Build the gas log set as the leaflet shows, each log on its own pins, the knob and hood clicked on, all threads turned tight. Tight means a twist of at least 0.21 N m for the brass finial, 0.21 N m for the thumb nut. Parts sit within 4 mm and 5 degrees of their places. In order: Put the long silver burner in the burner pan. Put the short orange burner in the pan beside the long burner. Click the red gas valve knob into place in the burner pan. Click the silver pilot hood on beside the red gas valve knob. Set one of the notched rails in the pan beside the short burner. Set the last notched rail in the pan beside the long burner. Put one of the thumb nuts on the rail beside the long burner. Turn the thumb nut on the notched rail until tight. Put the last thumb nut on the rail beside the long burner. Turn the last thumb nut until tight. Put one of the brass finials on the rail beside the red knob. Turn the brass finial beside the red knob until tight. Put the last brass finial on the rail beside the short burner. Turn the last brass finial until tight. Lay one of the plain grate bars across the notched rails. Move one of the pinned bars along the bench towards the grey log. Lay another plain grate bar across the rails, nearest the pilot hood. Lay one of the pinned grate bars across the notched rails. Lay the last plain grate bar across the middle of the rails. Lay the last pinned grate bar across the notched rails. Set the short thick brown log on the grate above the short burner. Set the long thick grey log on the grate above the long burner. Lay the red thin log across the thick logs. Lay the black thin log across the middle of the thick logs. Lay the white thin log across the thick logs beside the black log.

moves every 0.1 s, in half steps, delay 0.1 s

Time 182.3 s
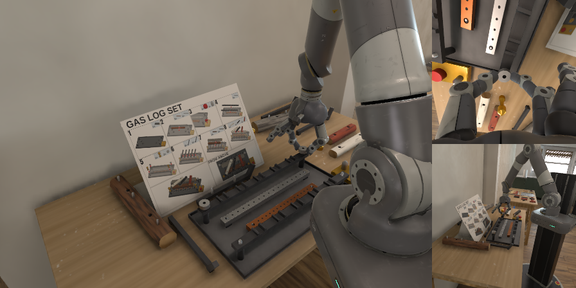C532 R564643457499600501432499573022t500477675i530610667m500522677r470607671e554499393

R501500502500610500500i500493504
R503500501499610498500t500514495i500493504
R503500501499610498500i500493504
R503500501500610500500
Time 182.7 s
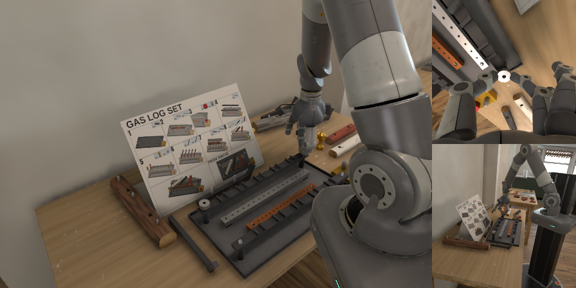C532 R564643457500600501511499599022t500477675i530602672m500522677r470608670e546501393

R503500501500610500500i500494503r500499500
R503500501500610500500
R503500501499610498500
R503500501499610498500i500498501r500495503
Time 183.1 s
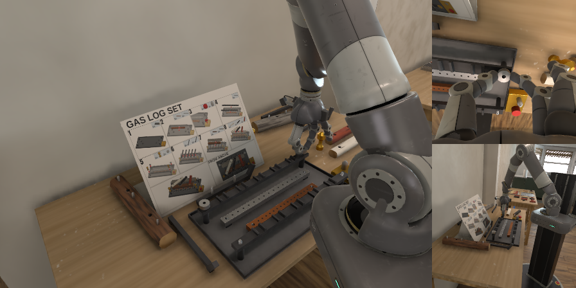C532 R564643457500600501582499557022t500476675i530596675m500521677r470607671e535504393

R503500501500610500500r500493504
R503500501500610500500
R503500501499610498500
R503500501499610498500r500497501
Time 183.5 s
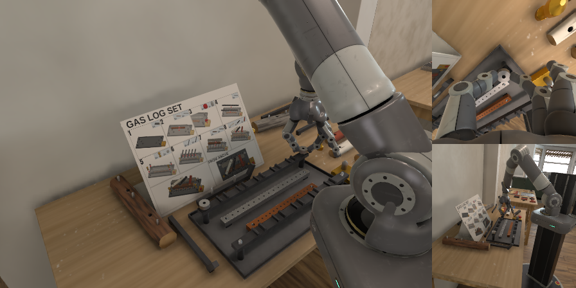C532 R564643457501600500593499464022t500476675i530594676m500521677r470601674e519513394

R503500501500610500500
R504500500500610500500t500511496m500484494
R502500499500610500500t500504499m500494498r500501500
R503500501499602498500t500499500m500501500r500502499
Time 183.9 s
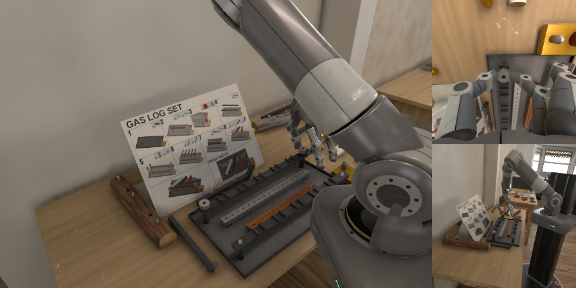C532 R564643457500600499534499406023t500476675i530594676m500522678r470599675e507524394

R503500501500564500500t500498500m500502500
Rt500496500m500502500
Rt500495500m500503500
Rt500495500i500514493m500504500r500512493
